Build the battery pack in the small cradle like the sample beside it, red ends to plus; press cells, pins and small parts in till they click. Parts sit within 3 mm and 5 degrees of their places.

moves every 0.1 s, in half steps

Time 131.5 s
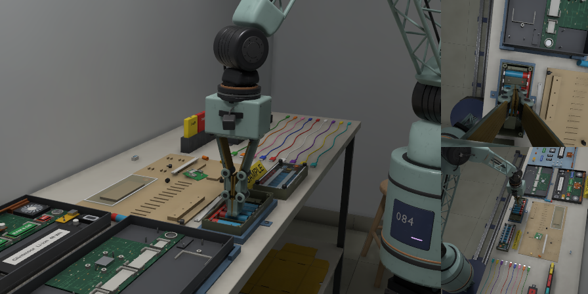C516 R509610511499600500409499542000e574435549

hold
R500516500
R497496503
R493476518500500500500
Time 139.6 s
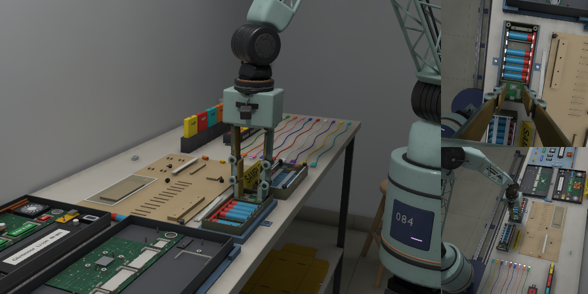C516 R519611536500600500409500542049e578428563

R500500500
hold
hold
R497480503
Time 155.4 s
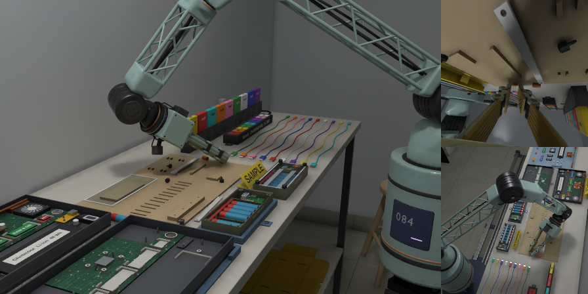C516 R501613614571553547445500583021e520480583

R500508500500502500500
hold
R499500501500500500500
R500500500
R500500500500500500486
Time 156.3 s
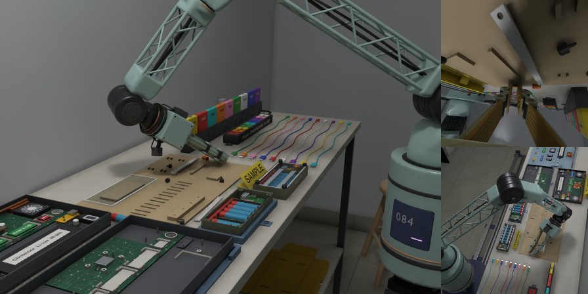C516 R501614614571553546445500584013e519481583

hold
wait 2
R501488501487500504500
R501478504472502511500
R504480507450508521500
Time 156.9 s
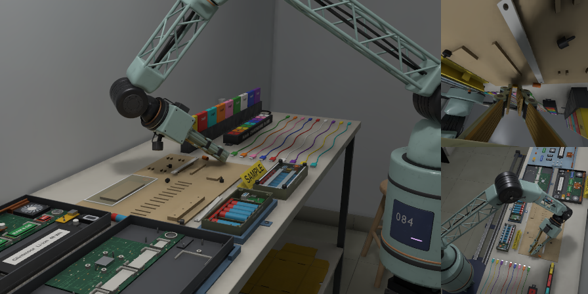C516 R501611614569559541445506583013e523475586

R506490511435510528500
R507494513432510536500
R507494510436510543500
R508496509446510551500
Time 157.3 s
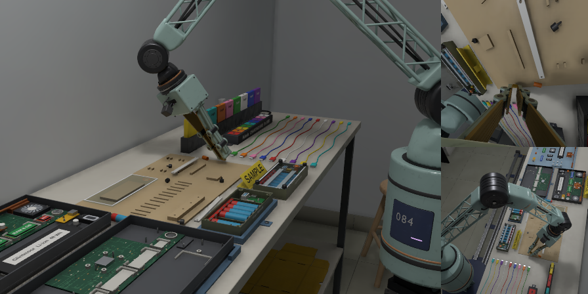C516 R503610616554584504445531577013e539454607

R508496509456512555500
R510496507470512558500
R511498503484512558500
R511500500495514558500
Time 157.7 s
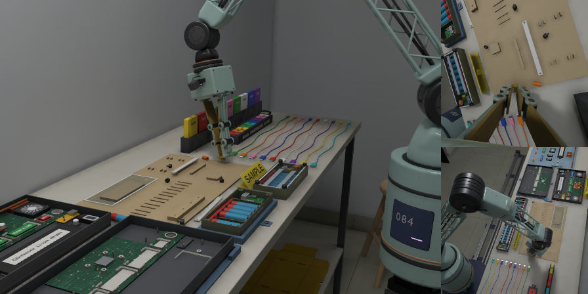C516 R505610617515597479438525575013e563435619

R510502501505514548500
R510504501511514540500
R508508500510510527500
R507514501506504514500
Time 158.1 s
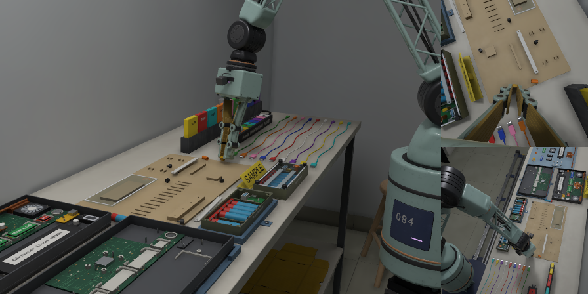C516 R507612617483597485442502581013e577426617

R503514500501502504500
R500508500500500500510
R500500500500500500508
R500500500
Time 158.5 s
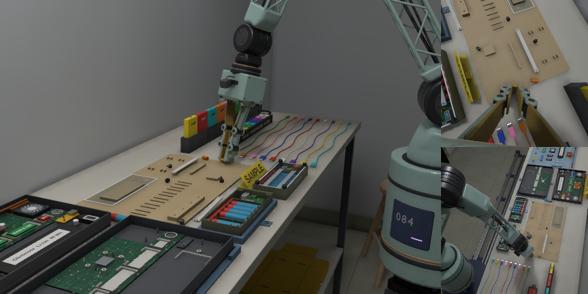C516 R507613618480597486442500582015e576426617

hold
hold
hold
R497490497500498494500
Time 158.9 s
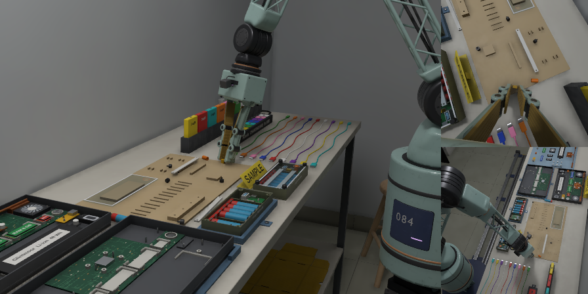C516 R507613618480597486442500582021e576426617

R496482499499496487500
R494484500499494476500
R494492500499492467500
R493496499502490462500
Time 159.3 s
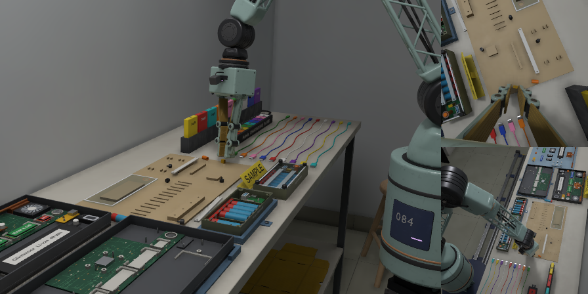C516 R506610617497599484439510579021e573428617

R493496499512490455500
R489496497522490448500
R490498493536494451500
R493500493547498459500
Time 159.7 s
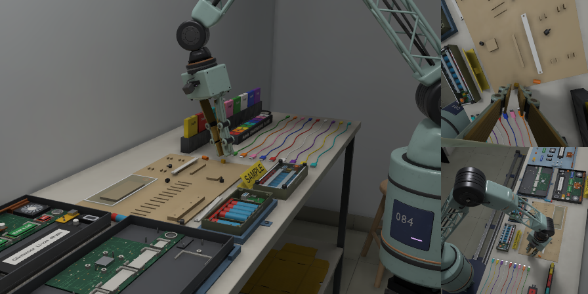C516 R505609617531595500441520578021e555439609

R496500490547498471500
R494502491540498480500
R496500493530498485500
R497500494521498487500
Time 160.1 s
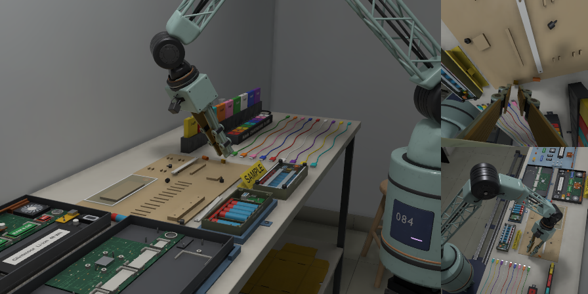C516 R503608615547585526443507582021e544449596

R500502497516498490500
R501502496511498494500
R500500497510498496500
R500500497507500496500
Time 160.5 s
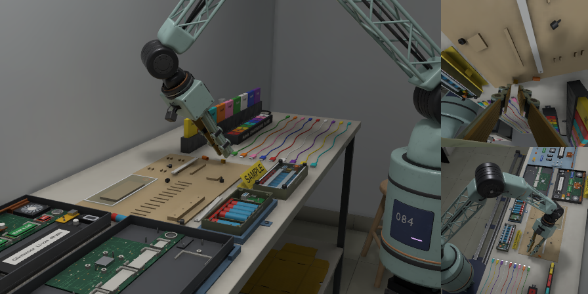C516 R503608615550579534442502581021e540454591

R499502499506500497500
R500500500504500496500
R501500499503500497500
hold
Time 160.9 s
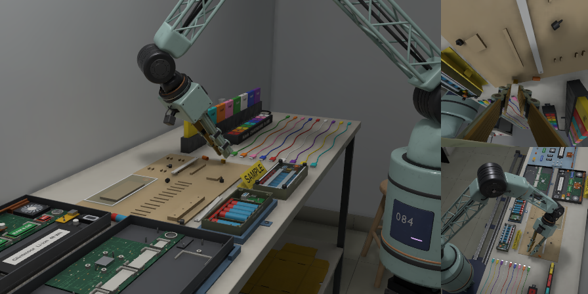C516 R503608615552577537442500582021e538456589

hold
hold
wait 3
R500508500500498500500
R500516500500496500500
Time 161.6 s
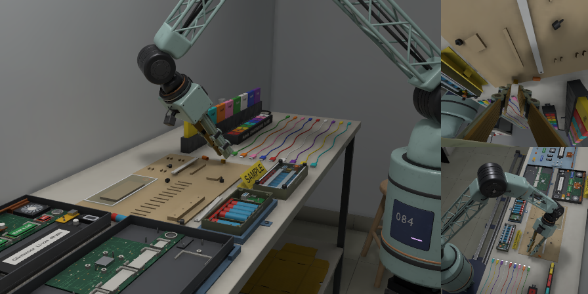C516 R503609615552577537442500581021e538456589

R500518500
R500514500
R500508500
R500504500
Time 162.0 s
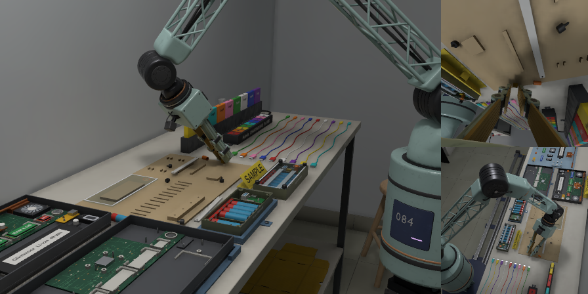C516 R503612615552576538441500580021e536458589

R500500500501500501486
hold
R500500500500500500500
hold
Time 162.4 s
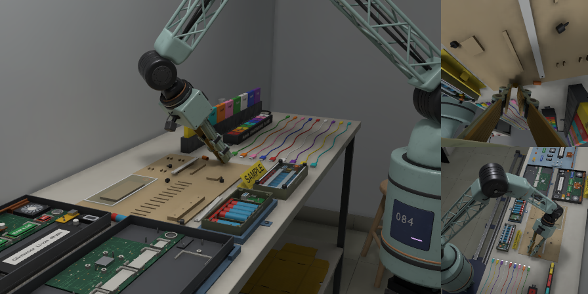C516 R503612615552577538441500580013e536458588

R500500500
hold
hold
hold
R501482499
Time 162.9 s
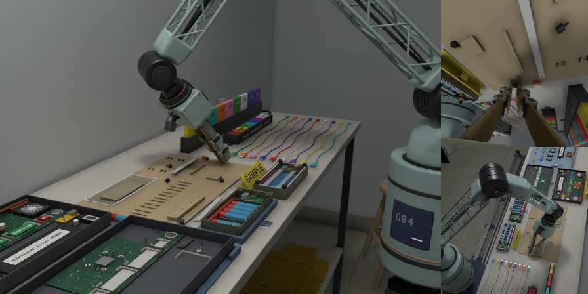C516 R503612615552576538441500580012e536458589

R501464490500498500500
R507462459500492500500
R512474427500486500500
R516484403501484499500
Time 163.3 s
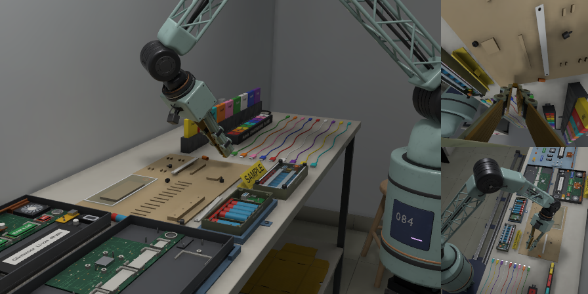C516 R505605606549577541436500577012e542452582

R518490398501484499500
R518492395499484499500
R519492397497484497500
R518494398497484497500
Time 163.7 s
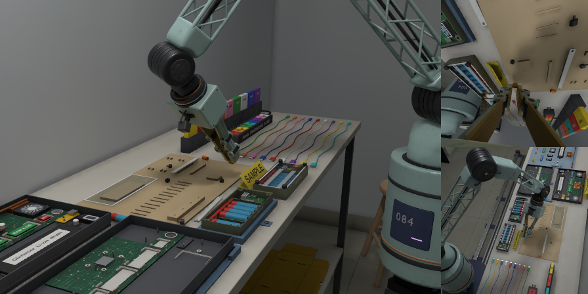C516 R509603583543576549426499567012e548450565

R516494397496484499500
R518494395497484500500
R519492397499484499500
R519494397499482499500
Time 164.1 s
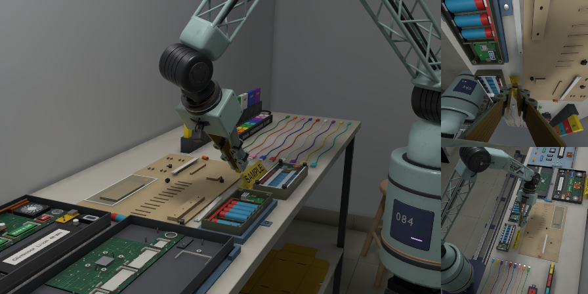C516 R513601560535576554417499556012e554450549

R516494400499484499500
R515494407497486500500
R513496419496488499500
R512502438497490497500
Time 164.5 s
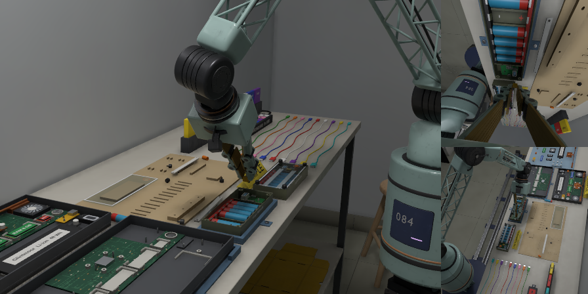C516 R516600540528576558411499545012e561451536

R507508453499492499500
R503516472
R503520486
R501520496497500500500
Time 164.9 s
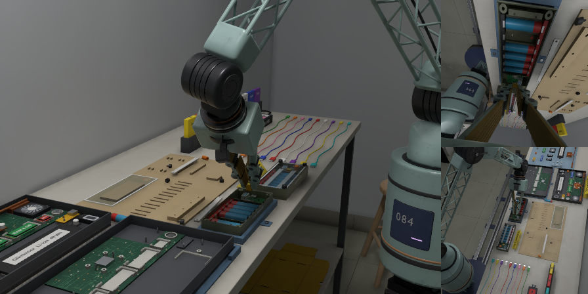C516 R517603533527576559409499542012e562454530

R501516499
R500512500
R500508500
R500506500
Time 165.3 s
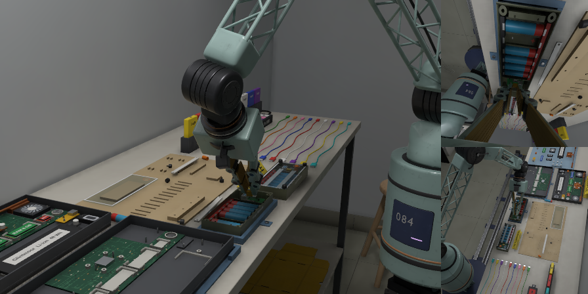C516 R518606532527576559409500541012e561455529

hold
R499504499
hold
R500502500
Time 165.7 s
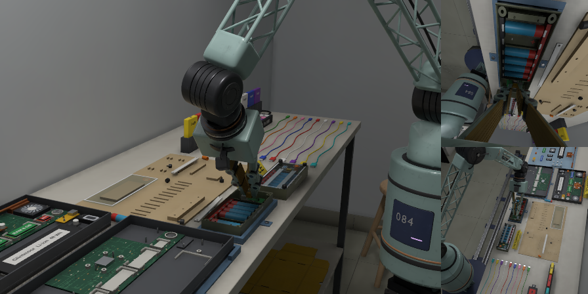C516 R517607532526577559409500541012e560455529

hold
hold
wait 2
R499506501
R500512503500498500500
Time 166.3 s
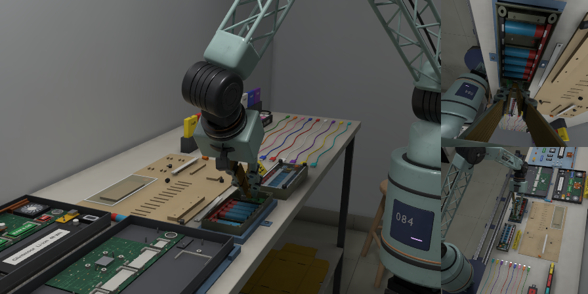C516 R517607532526577559409500541012e560455529

R501512501
R500508500
hold
R500502500
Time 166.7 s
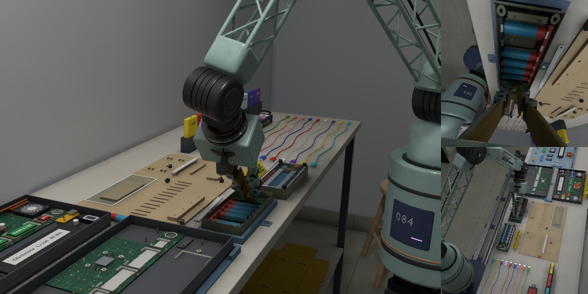C516 R517609533526577559409500541012e560456529

hold
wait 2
R500504500
R500510503
R501512504
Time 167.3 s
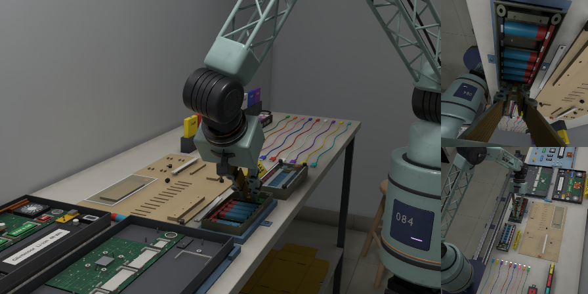C516 R518610533526577559409500541012e559457528

R501512504
R501514504
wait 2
R500508503
R500504500500500500510
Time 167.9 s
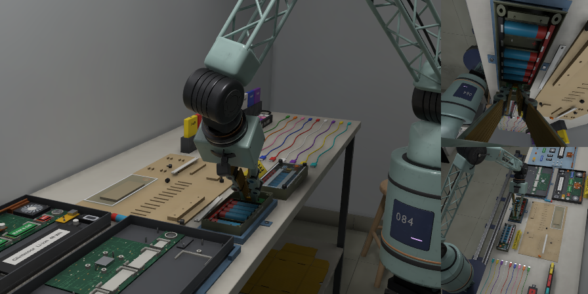C516 R518610533526577559409500541012e559457528

R500502500500500500506
hold
hold
hold
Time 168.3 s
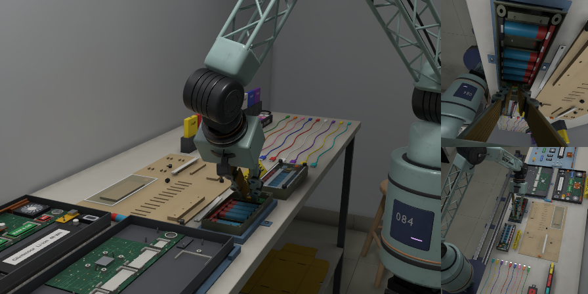C516 R518610533526576559409500541018e559457528

hold
R499488501490500501500
R499476501476500504481
R500478506463502508500
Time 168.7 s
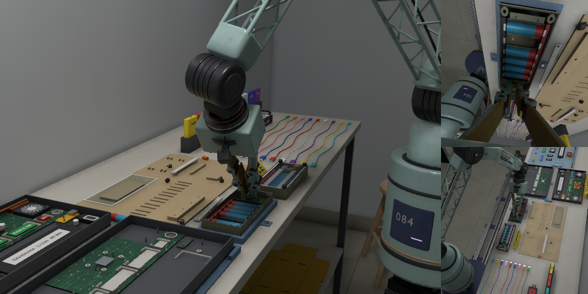C516 R518607533524583550409502540003e562451533

R501490504453502512500
R501494504448502518500
R503494503446502525500
R501502501452502528500
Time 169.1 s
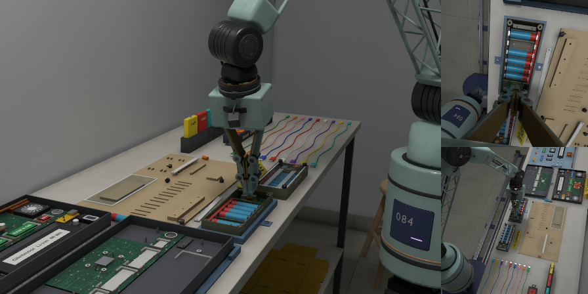C516 R518606534511598516408503540000e574434553

R501512501460502525500
R500522503473504518500
R500524503486502508500
R500524500
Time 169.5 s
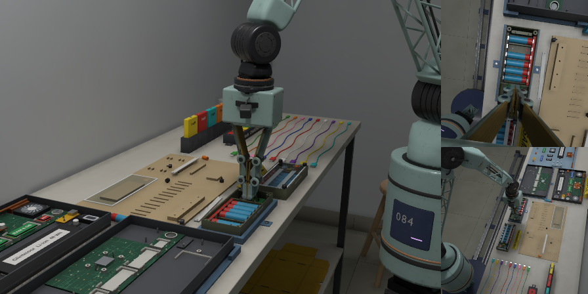C516 R518610534500600500409500541000e579428562

R500528500
R500532500
hold
hold
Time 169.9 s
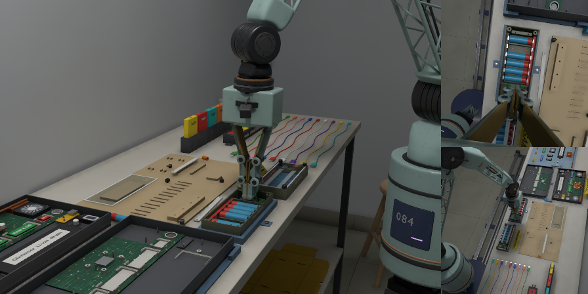C516 R518610534500600499409500541000e579428562

hold
R500534500
R500538500
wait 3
R500522500
R501508499503500497500
R500494497513500490500
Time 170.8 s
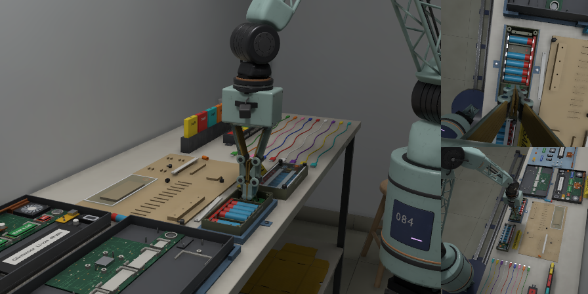C516 R518610534501600500409501541000e579428562

R500482497524498482513
R497482497540496475500
R496490499550496471500
R496496496550498476500
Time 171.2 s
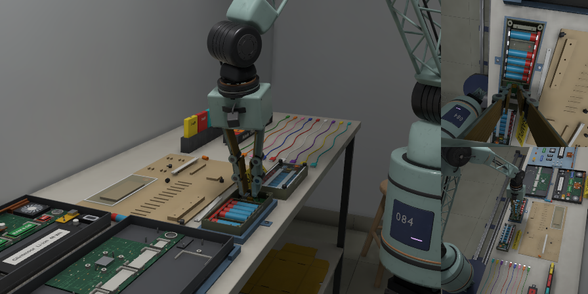C516 R518606533517596524408506540019e571436551

R499496499547500485500
R500496497537498492500
R499500499530498493500
R501498501523500494500
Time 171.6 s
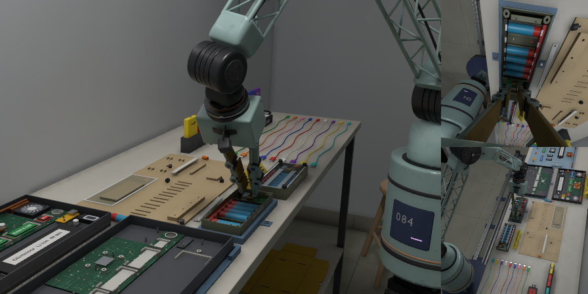C516 R517605533524584549409503541019e564448536

R499502499517500497500
R501500499513500499500
R501502499510500499500
R500500500509498497500
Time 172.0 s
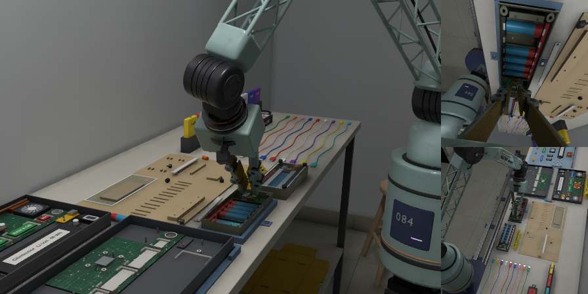C516 R518605533526578556409500541019e562453531

R500502500
R500504500503500500500
hold
hold
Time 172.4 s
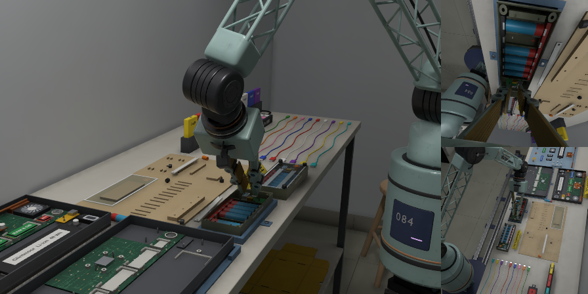C516 R517606533526577559409500541019e561454530

hold
R500502500
hold
hold
hold
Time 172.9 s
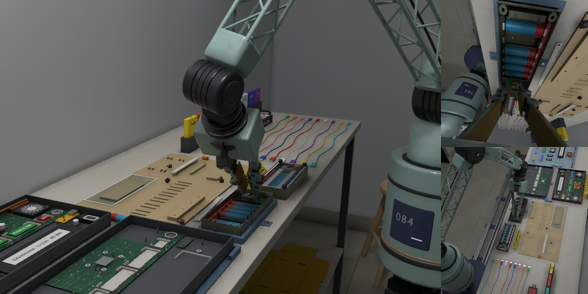C516 R518606533526577559409500541019e561454530

R501506499
R503514497
R501516499
R500514500
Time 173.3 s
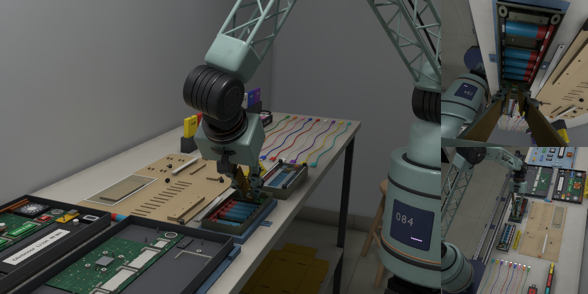C516 R518609532526577559409500541019e560456529

R500508500
hold
R500500500500500500488
hold
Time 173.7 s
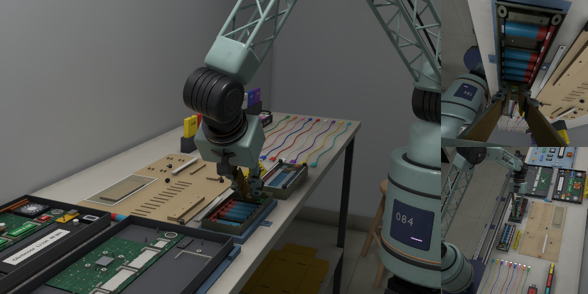C516 R518609532526577559409500541014e560456528

hold
hold
hold
hold
R500488500
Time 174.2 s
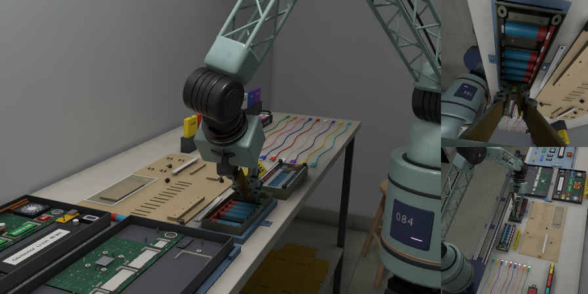C516 R518609532526577559409500541013e560456528

R499474501497500500500
R490462510483500497500
R479462521468498493500
R469478534453498493500
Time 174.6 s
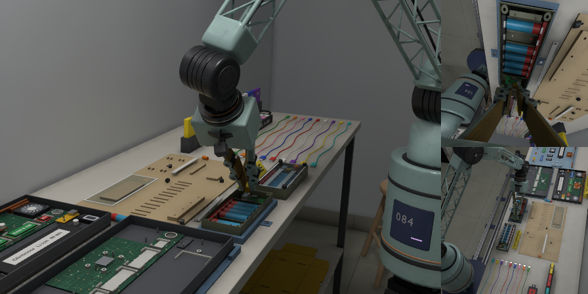C516 R516602534527582550408507539013e562449537

R463500539446498494500
R460510542443498497500
R457510542443498508500
R459510544445498521500
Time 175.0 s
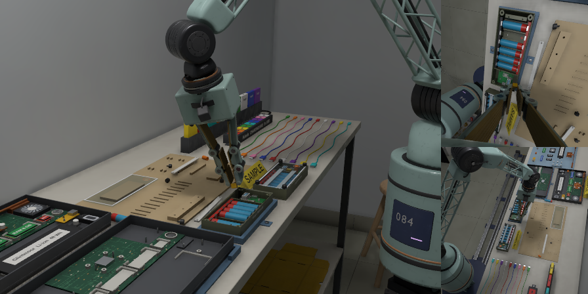C516 R507604543529595514408523531013e561440561

R459512544452498531500
R460516542462500538500
R463518539470500541500
R474520531481502532500
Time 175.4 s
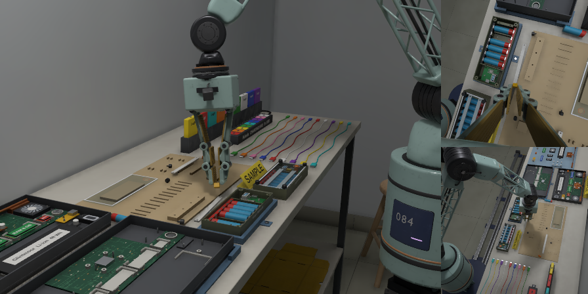C516 R498607552505599484403508524013e567432580

R486524520491502520500
R493528507499500510500
R497526503501500504510
R499516501501500501508
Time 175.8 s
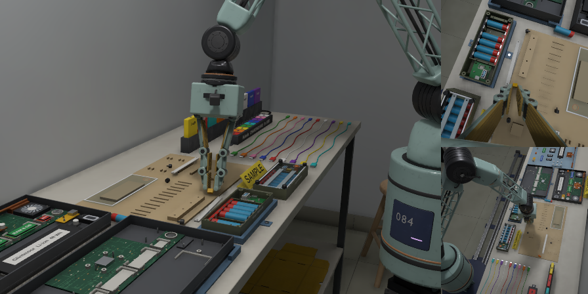C516 R496613554495598480403500525013e566432583

R501504501
hold
hold
hold
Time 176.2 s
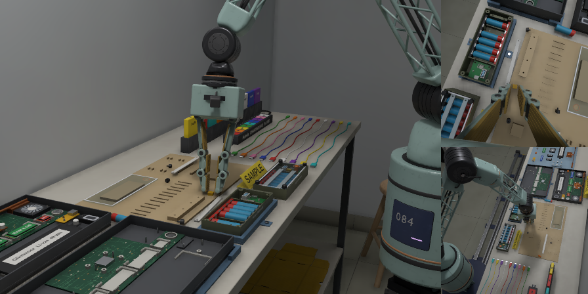C516 R496613554495598480403500525021e566432582

R499492496507498490500
R496486493519494479500
R493490490531490469500
R492494491540488461500
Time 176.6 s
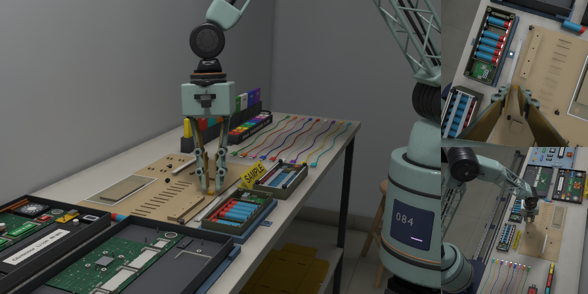C516 R496611553509599492403510521021e562436577

R490496490550488462500
R493496490560490469500
R497498486568492481500
R499500487575492493500
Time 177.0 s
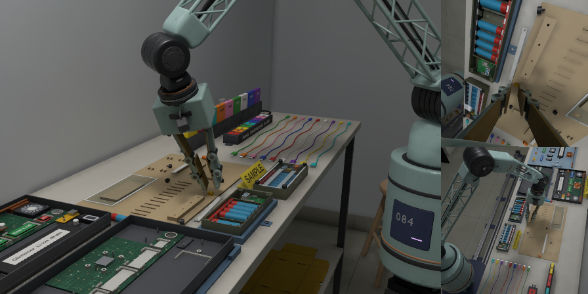C516 R494610551530590532405524522021e549453555

R500500486572492505500
R499500487561494507500
R500500492549494507500
R500502494537496506500
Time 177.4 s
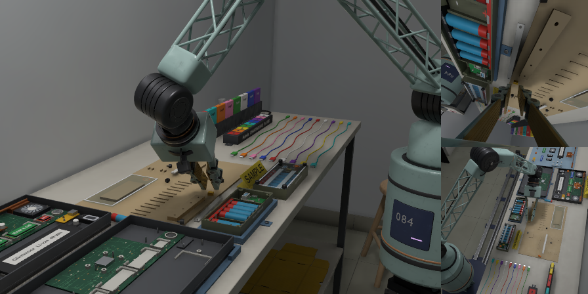C516 R494610549525568568404509526021e545468533

R501500496527496504500
R500500497520496503500
R501500496516498502500
R501500499513498501500
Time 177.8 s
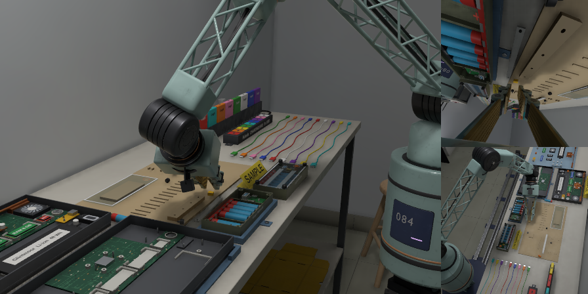C516 R494609548522558579403502525021e544475525

R500502500510500501500
R500500500507500501500
R500504500
R501502499503500500500
